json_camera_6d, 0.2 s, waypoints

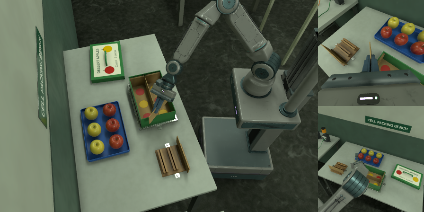R -17 21 1246, -40 88 25, -83 -46 31, 2. Base. Camera 1205, 0 -55 -83
{"arm": {"position": [-0.017, 0.021, 1.246], "rotation": [-0.386, 0.086, -0.918, -0.832, -0.462, 0.306], "gripper": 0.002}, "base": [0.000, 0.000, 0.000]}

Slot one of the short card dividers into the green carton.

{"arm": {"position": [-0.047, -0.046, 1.291], "rotation": [-0.538, -0.023, -0.842, -0.635, -0.646, 0.423], "gripper": 0.000}, "base": [0.000, 0.000, 0.000]}
